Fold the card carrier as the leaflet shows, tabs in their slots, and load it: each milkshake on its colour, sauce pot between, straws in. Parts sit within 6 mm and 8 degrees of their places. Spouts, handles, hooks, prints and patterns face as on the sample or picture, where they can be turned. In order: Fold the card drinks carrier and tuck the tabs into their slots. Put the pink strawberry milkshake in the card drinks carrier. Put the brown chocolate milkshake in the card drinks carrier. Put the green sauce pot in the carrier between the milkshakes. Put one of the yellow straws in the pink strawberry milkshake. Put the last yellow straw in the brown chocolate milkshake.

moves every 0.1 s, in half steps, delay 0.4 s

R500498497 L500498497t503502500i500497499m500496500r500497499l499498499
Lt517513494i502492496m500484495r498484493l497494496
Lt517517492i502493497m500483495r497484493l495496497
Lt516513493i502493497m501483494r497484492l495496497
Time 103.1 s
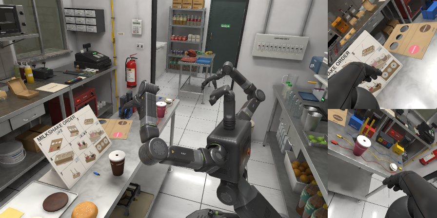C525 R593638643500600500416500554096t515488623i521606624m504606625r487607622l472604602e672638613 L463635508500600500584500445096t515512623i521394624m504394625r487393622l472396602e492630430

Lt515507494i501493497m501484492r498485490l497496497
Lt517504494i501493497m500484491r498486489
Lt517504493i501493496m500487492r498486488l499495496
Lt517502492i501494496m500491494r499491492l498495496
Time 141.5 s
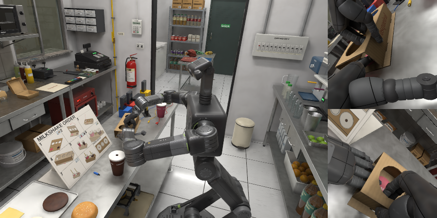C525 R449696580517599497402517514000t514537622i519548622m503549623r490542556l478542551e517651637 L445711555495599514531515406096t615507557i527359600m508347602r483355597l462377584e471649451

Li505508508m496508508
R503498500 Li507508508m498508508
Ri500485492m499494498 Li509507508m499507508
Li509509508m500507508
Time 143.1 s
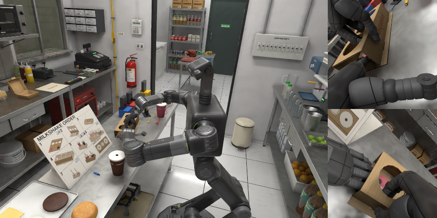C525 R450696580517598497403517514002t515535622i521553623m506553624r490542556l478542551e518651637 L446712554495599513530514406096t615507557i523354593m502344598r482354596l462377584e471649451

Ri502505500r500500503l501499506 Li501503504r503503502
Ri501502500m500502500r500500502 Li502502502m503511511r502501500
R500498500r500500502 Li502499499m502512511r500499499
Rr500500502l500500502 Li502499498m501511511r497497498
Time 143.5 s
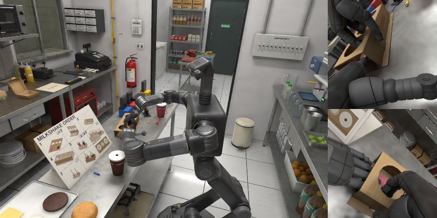C525 R450695580517598497403517514030t515524624i522569625m506569625r490540561l478540554e517651637 L446711554494599514530515406096t615507557i526357598m504346601r483357599l462377584e471649451

Rr500500502 Lm500512512r496498499
Rr500500502 Li500497496m499513513r495499498
Li499495494m498514514r499501500
Li498495494r501499498
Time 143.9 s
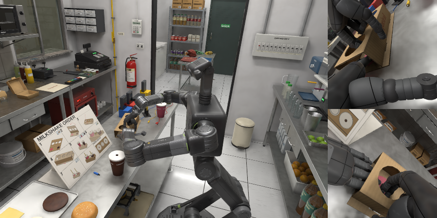C525 R449695580517598497403517514036t514521624i523572625m506572625r490540564l479539559e517651637 L445712554495599514531515406096t615507557i527356597m506346601r484356598l462377584e471649450

R498500499 Li499501501m498514514r503495493
Li500505506r505495493
Lr506495493
Li501500500m500514514r500496494
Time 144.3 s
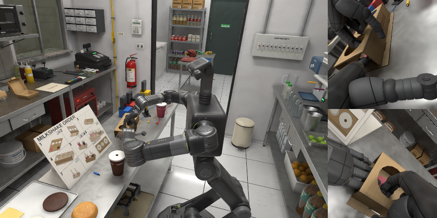C525 R449695580517598497403517514036t514521624i523572625m506572625r490540566l479539560e517651637 L446712554495599514530515406096t615507557i527353593m504345600r480355598l462377584e471649451

R500498497 Li502496495m501514513r497498498
Li502495494m502513513r496500499
R500490497t501494500i500506500m500506500 L503512493i502496494m503514513r498501501
R500478500t501488500i500512500m500512500 L503504493i500502502m503513513r500503504
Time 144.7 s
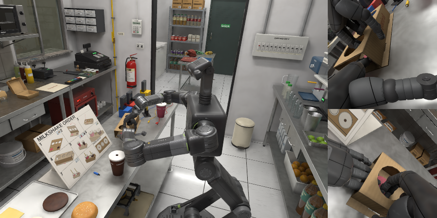C525 R449695580517598497403517514036t514521624i523572625m506572625r490540566l479539560e517651637 L446712555495599514530515406096t615507557i526357598m503346601r486352594l462377584e471649451

R498462499t500484500i500516500m500516500 L503498493i499503504
R498450499t500483500i500517500m500517500 L505490494
R503444500t500482500i500515500m500517500 L504486485i499500500r500501501
R506444505t500483499i500513500m500517500 L505482471i499501501m500510510
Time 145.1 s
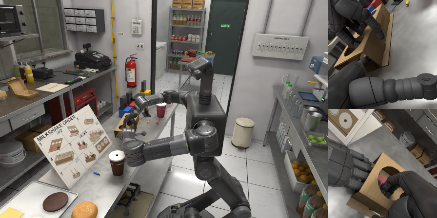C525 R449694580517598497403517514042t515518624i523576625m506576625r490540566l479539560e517651637 L446711554495599514530515406096t615507557i528354594m505346601r482352594l462377584e471648451

R518452525500500503500t500489498i500509500 L505482455m498505505
R539466554i500506499 L505480445i500497496m495499499
R557478576501498506500 L505478440i501496496m494493492
R565484588501498506500 L506478441i501497497m495492490
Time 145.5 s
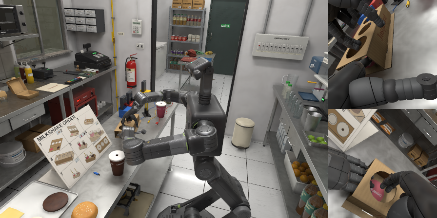C525 R449685581517598497403517514087t515495625i523597625m506598625r490540566l479539560e516648637 L446709553496599511531512406096t615507557i526358599m507351607r483355598l462377584e471646449

R567484589501500506500 L520474449498496499500i500500499m499493491e506478451
R567484589501500506500 L540470460498486499500i500502502m503499498
R567484589501500506500 L567462474498478499500i499500500m504501502
R565482588501500506500e630414494 L587454488500470500500i500497497m503502503
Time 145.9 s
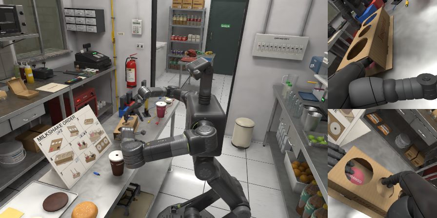C525 R456679592514599498402514513096t515488623i523605625m506606625r490540566l479539560e533639646 L446705542496599510531510405096t615507557i526357598m501348604r483355598l462377584e472643438

R565484591501500506500 L599452495500466500500
R564484590501500506500 L602450497500464500500i500499499m501501501
R565486591501500506500 L604452499500464500500i500502502
R564484590501500506500 L602452497500464500500i500502502e485498557
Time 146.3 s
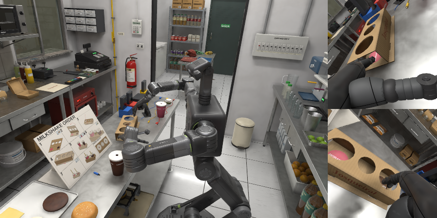C525 R469676611510599498401510513096t515488623i523605624m506606625r490540566l479539560e560623648 L456699535496600509541510409096t615507557i526360601m503345600r483355598l462377584e473641431

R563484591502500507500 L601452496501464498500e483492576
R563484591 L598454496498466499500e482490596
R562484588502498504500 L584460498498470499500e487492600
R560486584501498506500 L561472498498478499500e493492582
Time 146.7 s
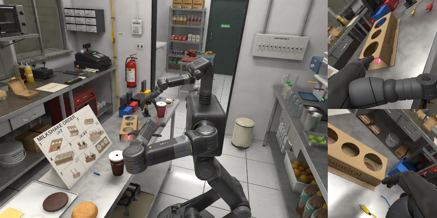C525 R482673629506600498401506513096t515488623i523605624m506606625r490540566l479539560e582610642 L476689535493599508562511422096t615507557i526359600m505347602r483355598l462377584e472643437

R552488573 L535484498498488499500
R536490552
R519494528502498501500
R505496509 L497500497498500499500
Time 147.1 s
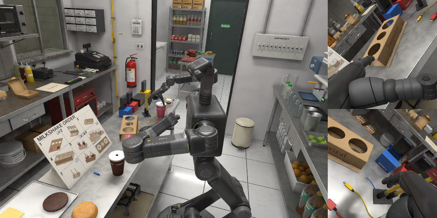C525 R495670648502600499401502512096t515488623i523605624m506606625r490540566l479539560e595609634 L494681535491599507578511438096t615507557i526359600m505347602r483355598l462377584e470641453

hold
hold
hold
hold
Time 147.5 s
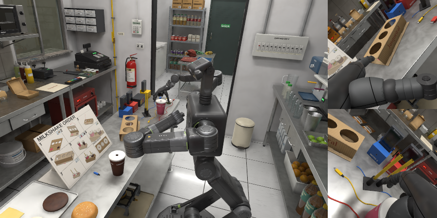C525 R502669657499600499401500512096t515488623i523605624m506606625r490540566l479539560e599611632 L497679534492599506580510441096t615507557i526359600m505347602r483355598l462377584e470641456

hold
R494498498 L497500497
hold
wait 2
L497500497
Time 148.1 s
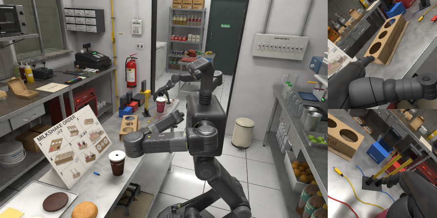C525 R502669657500600500401500512096t515488623i523605624m506606625r490540566l479539560e599611633 L497679535492600506580510441096t615507557i526359600m505347602r483355598l462377584e470641456

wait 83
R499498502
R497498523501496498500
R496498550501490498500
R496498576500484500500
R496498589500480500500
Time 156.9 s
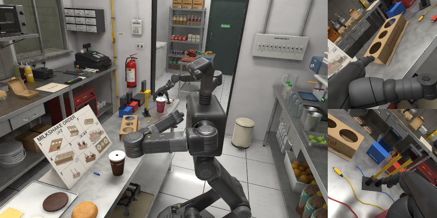C525 R502669658500600500401500512096t515488623i523605624m506606625r490540566l479539560e599611633 L497680534492600506580510441096t615507557i526359600m505347602r483355598l462377584e470641456

R495498586500480500500
R496498569501484498500
R497498539
R497496513503496500500
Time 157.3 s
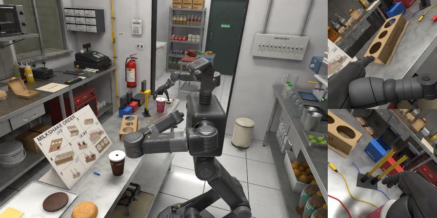C525 R501669669500600500400500504096t515488623i523605624m506606625r490540566l479539560e593616637 L497680534492600506580510441096t615507557i526359600m505347602r483355598l462377584e470641456

hold
hold
hold
hold
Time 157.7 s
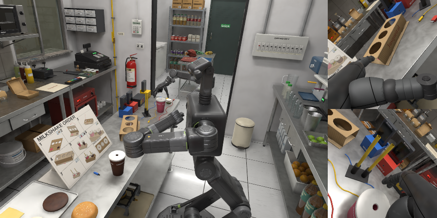C525 R501669681500600500400500495096t515488623i523605624m506606625r490540566l479539560e588620641 L497680535492600506580510441096t615507557i526359600m505347602r483355598l462377584e470641456

hold
R501498498
hold
hold
R497498497
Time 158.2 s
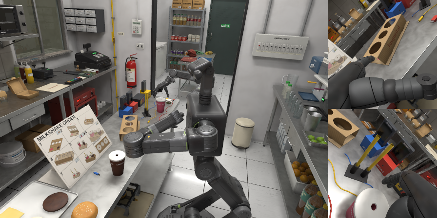C525 R501669681500600500400500494096t515488623i523605624m506606625r490540566l479539560e588620641 L497680534492600506580510441096t615507557i526359600m505347602r483355598l462377584e470641456

hold
hold
hold
hold
hold
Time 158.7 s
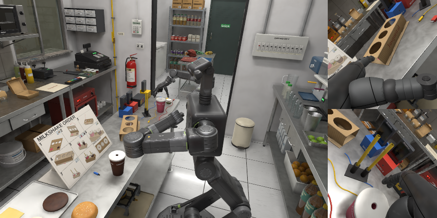C525 R501669681500600500400500494096t515488623i523605624m506606625r490540566l479539560e588620641 L497680534492600506580510441096t615507557i526359600m505347602r483355598l462377584e470641456

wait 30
R498508496 L490490487
R498518496 L479478475500498500500
R497528495 L461460453500494497500
R498534496 L449448436500492497500
R498536496 L438440424500492497500
R500530497 L437438422500494497500
R498516499 L436438420498492499500
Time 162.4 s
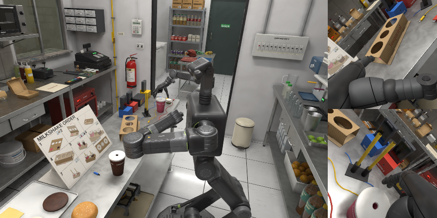C525 R501672681500600500400500494096t515488623i523605624m506606625r490540566l479539560e588620641 L495677532492600505580510441096t615507557i526359600m505347602r483355598l462377584e470639449

L439440420498492499500
R498500499 L438448417498492499500e545472403
L442460412500492497500e554480400
L444474404500490497500e564492405
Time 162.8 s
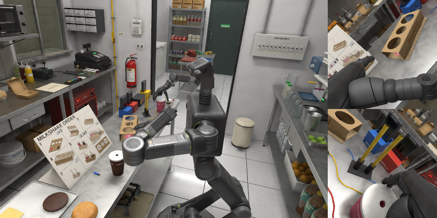C525 R501678681500600500400500494096t515488623i523605624m506606625r490540566l479539560e587621641 L483665517494600505583508445096t615507557i526359600m505347602r483355598l462377584e474633427

L448484399500490497500e570504410
L449494395498490499500
L450498393498490499500
L451500392498490496500
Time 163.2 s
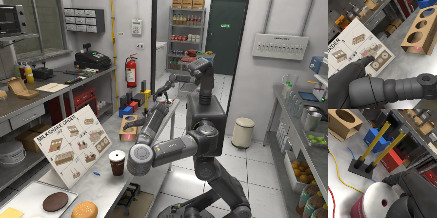C525 R501679681500600500400500494096t515488623i523605624m506606625r490540566l479539560e587621641 L471656500494600504586507450096t615507557i526359600m505347602r483355598l462377584e485629407

L453502393498490496500
L455504393498490499500
L458506389498490499500
L464510389498490499500
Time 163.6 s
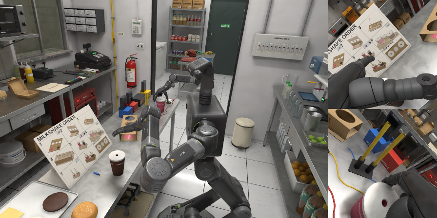C525 R501679681500600500400500494096t515488623i523605624m506606625r490540566l479539560e587621641 L461654479496600503590505456096t615507557i526359600m505347602r483355598l462377584e501631390

L469514388500490497500
L475520388500490497500
L476520386500492497500
L479522388498492499500
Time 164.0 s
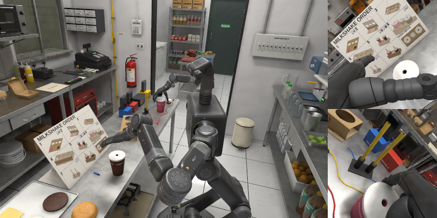C525 R501679681500600500400500494096t515488623i523605624m506606625r490540566l479539560e587621641 L453655458497600502592503462096t615507557i526359600m505347602r483355598l462377584e516632381

L481520393498492499500
L485516416498492499500
L487510443
L491506473498498499500
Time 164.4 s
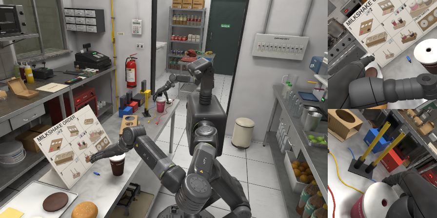C525 R501679681500600500400500494096t515488623i523605624m506606625r490540566l479539560e587621641 L448659435499600501595501468096t615507557i526359600m505347602r483355598l462377584e530632376

hold
hold
hold
L498500499
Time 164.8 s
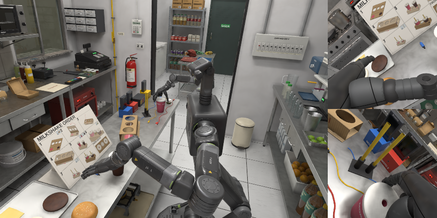C525 R501679681500600501400500494096t515488623i523605624m506606625r490540566l479539560e587621641 L446662420500600501596500472096t615507557i526359600m505347602r483355598l462377584e535631375

hold
hold
hold
hold
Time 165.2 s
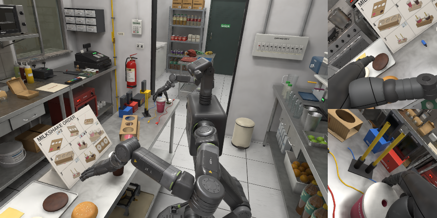C525 R501679681500600501400500494096t515488623i523605624m506606625r490540566l479539560e587621641 L446662420500600500596500472096t615507557i526359600m505347602r483355598l462377584e535631375

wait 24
Rt500509502i500497501m500496500
Rt500514502i500491501m500491500
Rt500516501i500489501m500488500
Rt500511500i500489500m500488500
Rt500501500i501500500m500488500
Rt500506501i500499501m500498501r500500499l500500499
Rt500517500i499494501m500497500r500500497l501500497
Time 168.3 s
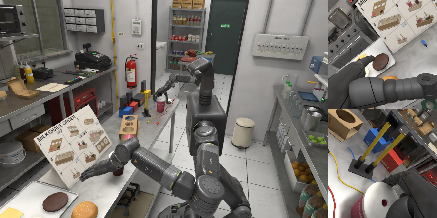C525 R501679681500600501400500494085t515498625i523598626m506600625r490540566l479539560e587621641 L446662420500600500596500472096t615507557i526359600m505347602r483355598l462377584e535631375

Rt500526499i499489501m500494499
Rt501523499m500491499r500500497l501500497
Rt501523498i499488500m500488499r500500497l501500497
Rr500500497
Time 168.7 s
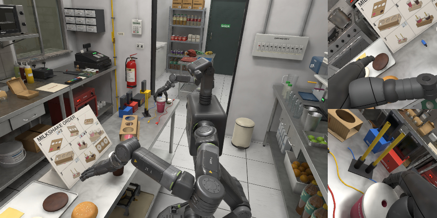C525 R501679681500600501400500494076t515502625i524595626m506592626r490540565l479539559e587621641 L446662420500600500596500472096t615507557i526359600m505347602r483355598l462377584e535631375

Rr500500497l500500498
Rr500500497l500500498
hold
Rr499501498l500501498
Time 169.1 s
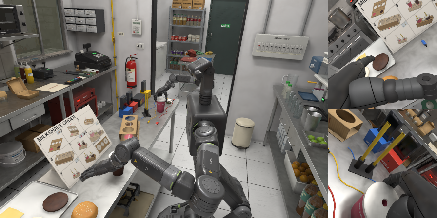C525 R501679681500600500400500494073t515505625i524593626m506592625r491540561l479539555e587621641 L446662420500600500596500472096t615507557i526359600m505347602r483355598l462377584e535631375

hold
R497496500
Rr500502499l500501499
R496496499
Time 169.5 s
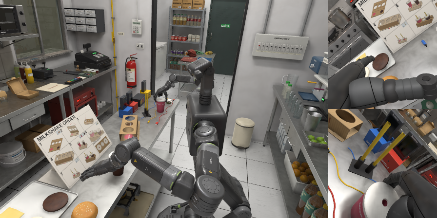C525 R501679681500600501400500494073t515505624i524593625m506592625r490540557l479540552e587621641 L446662420500600500596500472096t615507557i526359600m505347602r483355598l462377584e535631375

hold
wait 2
R498490499
R498478499
R498450499r499501499l500501500
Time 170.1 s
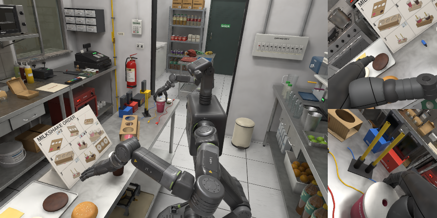C525 R501679681500600500400500494073t515505624i524593625m506592625r490542556l478541551e587621641 L446662420500600500596500472096t615507557i526359600m505347602r483355598l462377584e535631375

R497422495
R494412482
R492416465
R487436436
R480452413
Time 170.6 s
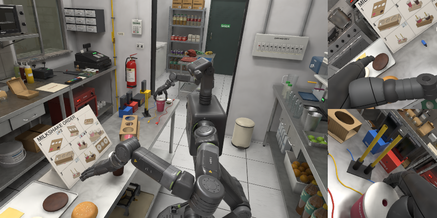C525 R501673681500600501400500494073t515505624i524593625m506592625r490542556l478542551e587620641 L446662420500600500596500472096t615507557i526359600m505347602r483355598l462377584e535631375

R475466393
R473472386e513488490
R470478387
R465480387
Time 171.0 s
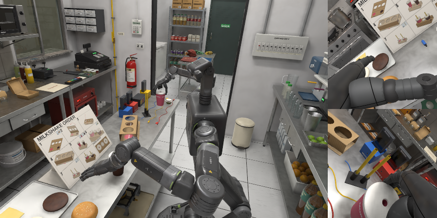C525 R499659672500600501400500494073t515505624i524593625m506592625r489543556l478542551e590616639 L446662420500600500596500472096t615507557i526359600m505347602r483355598l462377584e535631375

R461484389
R455488390
R450494393
R446496395
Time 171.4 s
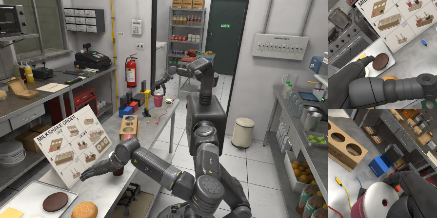C525 R494654650500600501400500494073t515505624i524593625m506592625r489543556l478542551e592613637 L446662420500600500596500472096t615507557i526359600m505347602r483355598l462377584e535631375

R444498394
R443498395
R442500397
R438502399
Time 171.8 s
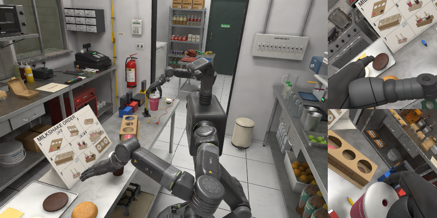C525 R485652629500600501400500494073t515505624i524593625m506592625r489543556l478542551e584611641 L446662420500600500596500472096t615507557i526359600m505347602r483355598l462377584e535631375

R434508403
R429512407e326614499
R425516409e326604474
R423516410500500500500
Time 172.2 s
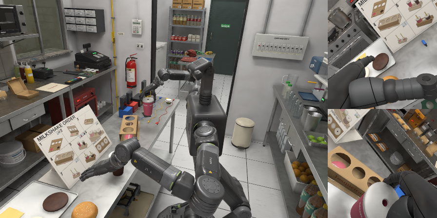C525 R474653608500600501400500494073t515505624i524593625m506592625r489543556l478542551e562620648 L446662420500600500596500472096t615507557i526359600m505347602r483355598l462377584e535631375

R425520412
R428518417
R444514435
R464508458
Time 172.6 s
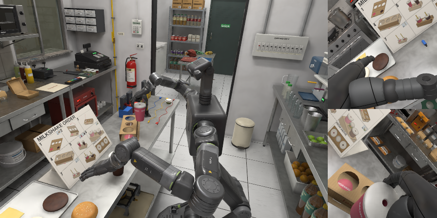C525 R460656590500600500400500495073t515505624i524593625m506592625r489543556l478542551e528640644 L446662420500600500596500472096t615507557i526359600m505347602r483355598l462377584e535631375

R484502482
hold
hold
hold
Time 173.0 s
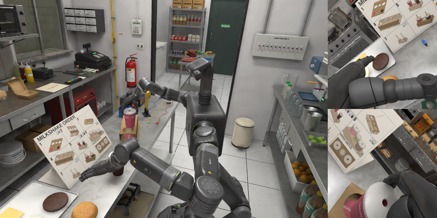C525 R447660574501600500400501495073t515505624i524593625m506592625r489543556l478542551e509647634 L445662419500600500596500472096t615507557i526359600m505347602r483355598l462377584e535631375

hold
hold
hold
R506498502
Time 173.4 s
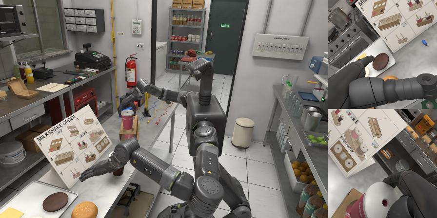C525 R445660573501600500400501494073t515505624i524593625m506592625r489543556l478542551e508647633 L446662420500600500596500472096t615507557i526359600m505347602r483355598l462377584e535631375

hold
R503496503
hold
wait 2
R504510498
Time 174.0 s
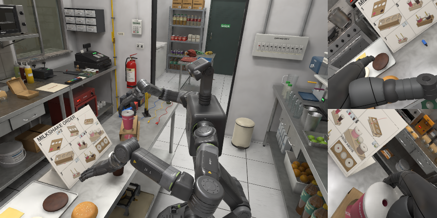C525 R446661573501600500400501494073t515505624i524593625m506592625r489543556l478542551e509647634 L446662419500600500596500472096t615507557i526359600m505347602r483355598l462377584e535631375

R507528498
R506550499
R503562503
R502562501
R502552501
